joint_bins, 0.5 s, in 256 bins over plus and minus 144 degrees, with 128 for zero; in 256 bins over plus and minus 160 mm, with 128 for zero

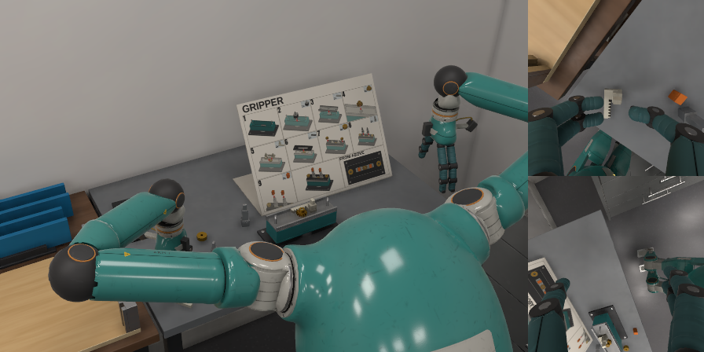R joints 101 109 -38 131 124 -103 -114, 336 -313 188, -1 0 -100, -98 18 1, 126, tips 0 -75 146, 12 74 147, -12 74 147. L joints 112 116 -81 139 -78 80 3, 339 346 49, -1 1 -100, 71 -71 -1, 30, tips 0 24 129, 12 -23 131, -12 -23 131. Torso joints 344. Base. Camera -696 543 1060, 76 -30 -57, -37 -93 0

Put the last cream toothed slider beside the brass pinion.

128 128 128 128 128 128 128 255 128 128 128 128 128 128 128 128 128 126 127 126 128 125 125 129 60 128 128 128 128 128 128 128 128 128 128 128 128 128
